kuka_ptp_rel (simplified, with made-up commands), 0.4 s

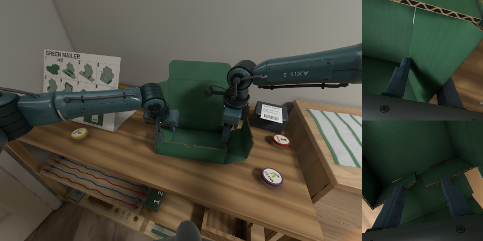R joints 116 28 -122 94 -71 69 -15, 500 -138 77, 8 -1 -100, 94 -32 7, 52. L joints 90 29 -95 97 66 -71 64, 551 75 44, 44 -9 -89, 15 99 -2, 35. Torso joints 261. Base. Head 2 38. Camera 114 4 422, 79 3 -61, 4 -100 0

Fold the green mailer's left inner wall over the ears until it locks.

R: PTP_REL {A1 -0.83, A2 -0.23, A3 0.56, A4 -1.55, A5 1.67, A6 1.08, A7 -1.45}
R: GRIP(49.3)
L: PTP_REL {A1 -1.31, A2 1.89, A3 -1.65, A4 3.90, A5 -9.21, A6 2.03, A7 5.40}
L: GRIP(19.8)
